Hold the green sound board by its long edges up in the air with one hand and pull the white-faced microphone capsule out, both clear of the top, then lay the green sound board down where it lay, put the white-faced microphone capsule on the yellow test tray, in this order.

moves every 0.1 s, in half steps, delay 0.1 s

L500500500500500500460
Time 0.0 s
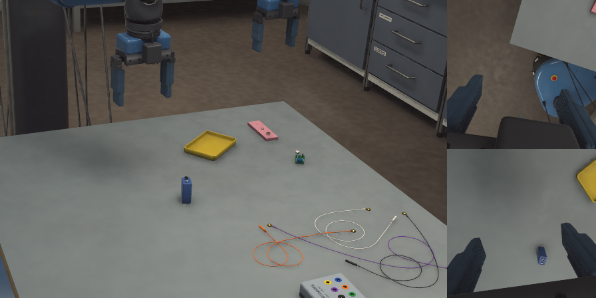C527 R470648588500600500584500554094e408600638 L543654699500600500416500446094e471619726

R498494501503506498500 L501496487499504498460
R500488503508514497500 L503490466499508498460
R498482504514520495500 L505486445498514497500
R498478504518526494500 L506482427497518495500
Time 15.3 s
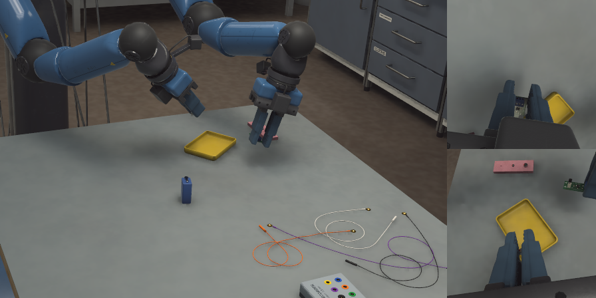C527 R498665618551576539561500421009e409649639 L533676604476597490405475483019e499631673

R527520520493500507500 L563520509505528477500
R526522519493500507500 L559526510505526477500
R523522518494500509500 L555528508506526478500
R520524515494500509500 L543530506504520482500
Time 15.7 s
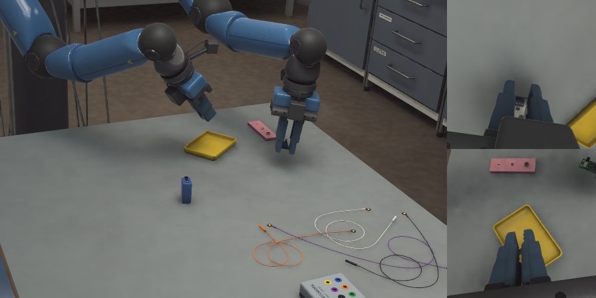C527 R504669622546581536562500422009e413647641 L547681606491600497400491503019e502625671

R515526511493500507500 L530528503502512489500
R509524506493500507500 L517526503
R503518505495500506500 L507518500499502498500
R501508502 L502512499
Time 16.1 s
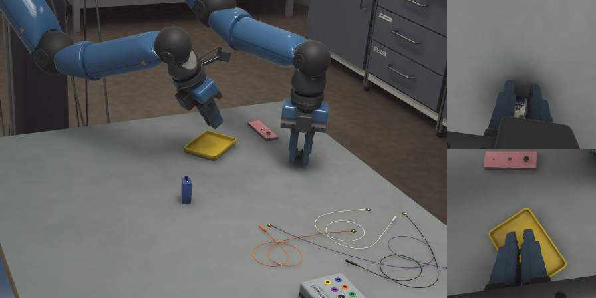C527 R508675624540586532562500422009e417645643 L554687607499600500401499513019e504621669

L500506500500500500512
L500504500
hold
R500500500
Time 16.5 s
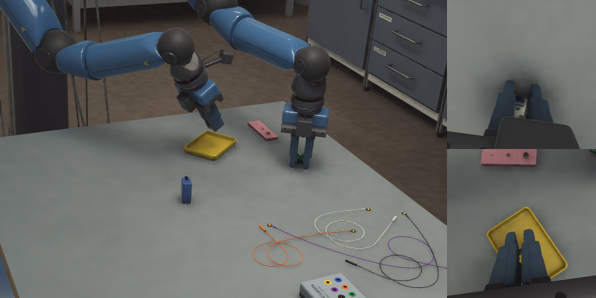C527 R508676624539586531562500422009e417645644 L554689607500600500401500514019e505620669

hold
hold
hold
hold
R500516500 L500492500
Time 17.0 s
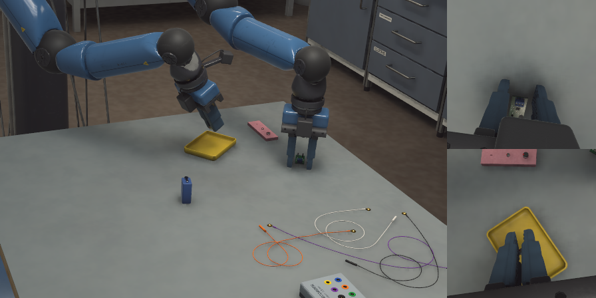C527 R508676624539586531562500422009e417645644 L554689607500600500401500514031e505620669

R500532500 L500484500
R498536501 L501472502
R498532501 L502462503500500500540
R498524501 L510448507500500500540
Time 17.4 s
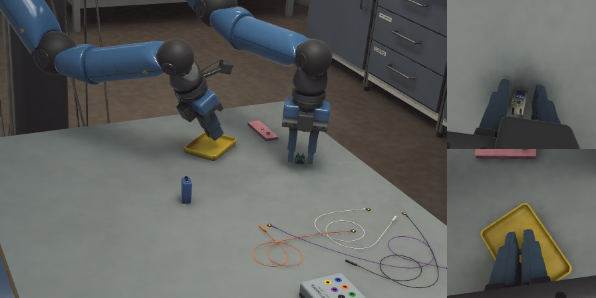C527 R508682624539586531562500422009e416646644 L555685607500600500401500514031e505621669

R500516500 L520438515500500500540
R500510500 L535436524500500500540
R500506500 L547442531500500500540
L545456529500500500540
